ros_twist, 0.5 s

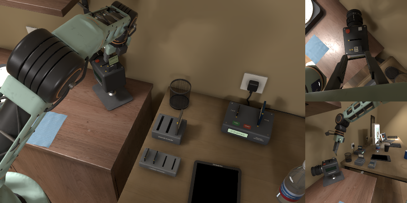R 522 346 222, -8 41 -91, 98 20 1, 41. Camera 294 -475 912, 29 61 -74, 90 -43 -1

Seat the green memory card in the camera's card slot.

twist: {linear: {x: -0.012, y: 0.071, z: -0.035}, angular: {x: 0.04, y: 0.02, z: -0.10}}
gripper: {position: 0.032}
